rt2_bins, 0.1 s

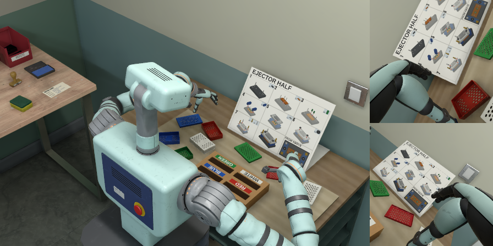R 447 -213 202, 26 34 -91, 91 24 35, 81, tips 13 -10 103, 18 89 104, 3 90 105. L 540 257 182, 20 9 -97, -91 39 -15, 81, tips 13 10 103, 18 -89 104, 3 -90 105. Base. Camera -638 -813 1353, 55 56 -62, 70 -71 -2

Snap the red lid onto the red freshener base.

0 128 128 128 129 129 128 0 128 128 128 128 128 128 128 128 128 128 128 128 128 128 128 0 128 128 128 128 128 128 128 128 128 128 128 128
